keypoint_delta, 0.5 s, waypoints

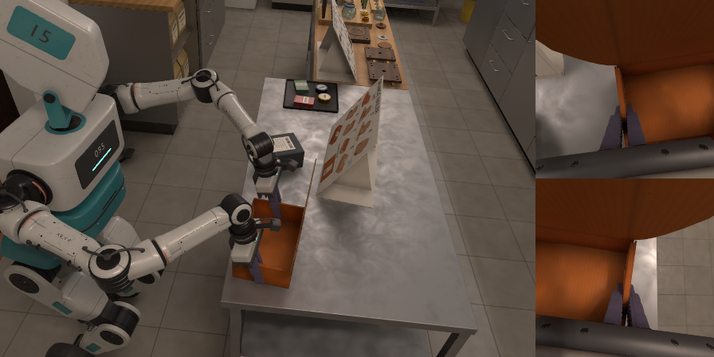R 28 1000 709, 26 96 -6, -22 0 -98, 9. L 82 987 944, 25 97 -5, -22 0 -98, 9. Base. Camera 1023, 3 67 74, 100 -5 0

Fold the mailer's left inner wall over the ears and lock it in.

R501502499496500492500500510 L499516499502500504500500495 B500500500
